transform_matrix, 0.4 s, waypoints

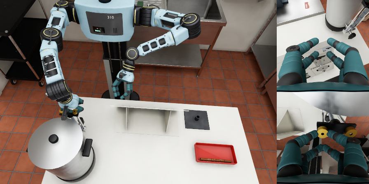R 582 -95 1203, -21 -2 -98, 5 -100 1, 16, tips 18 -17 129, 19 16 129, -19 4 126, -19 -4 126. L 490 117 1198, 66 -25 -71, -35 -94 1, 17, tips 19 17 131, 19 -17 131, -19 -17 131, -19 17 131. Base. Camera 1007 219 1984, -57 -1 -82, -5 100 3
right matrix: 0.977 0.052 -0.208 0.582 0.049 -0.999 -0.017 -0.095 -0.209 0.006 -0.978 1.203; gripper: 0.016; thumb: 0.018 -0.017 0.129; index: 0.019 0.016 0.129; middle: -0.019 0.004 0.126; ring: -0.019 -0.004 0.126
left matrix: 0.663 -0.347 0.663 0.490 -0.241 -0.938 -0.249 0.117 0.708 0.005 -0.706 1.198; gripper: 0.017; thumb: 0.019 0.017 0.131; index: 0.019 -0.017 0.131; middle: -0.019 -0.017 0.131; ring: -0.019 0.017 0.131
base: 0.000 0.000 0.000

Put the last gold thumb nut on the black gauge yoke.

right matrix: 0.934 -0.300 -0.193 0.583 -0.294 -0.954 0.061 -0.089 -0.202 0.000 -0.979 1.203; gripper: 0.002; thumb: 0.019 0.019 0.107; index: 0.019 -0.034 0.079; middle: -0.019 -0.034 0.086; ring: -0.019 0.034 0.086
left matrix: 0.664 -0.344 0.664 0.491 -0.238 -0.939 -0.249 0.117 0.709 0.007 -0.705 1.198; gripper: 0.018; thumb: 0.019 0.016 0.130; index: 0.019 -0.016 0.131
